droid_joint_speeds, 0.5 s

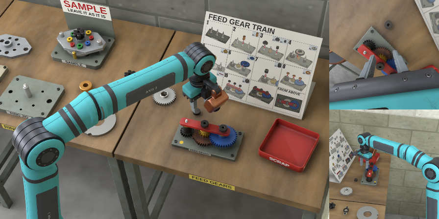R joints 35 6 89 0 84 86, 605 -381 128, 0 0 -100, 85 -52 0, 44. Camera -524 -809 1565, 57 29 -77, 36 -93 -8

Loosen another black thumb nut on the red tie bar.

[0.11, -0.04, 0.13, 0.00, -0.09, 1.86, 0.60]
